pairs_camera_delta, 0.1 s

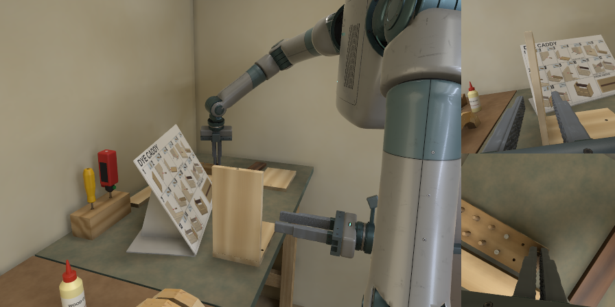R -58 38 1504, 0 86 51, 100 0 -1, 6. L 124 163 831, -94 -12 32, 35 -27 90, 46. Base. Camera 538, 0 -95 -30

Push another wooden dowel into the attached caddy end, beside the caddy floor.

R: position x=+0 y=-10 z=-3 rotation rx=+0.0 ry=-0.1 rz=+0.2 grip=-6 | L: position x=+0 y=+0 z=+0 | base forward=+0 left=+0 turn_left=+0.0
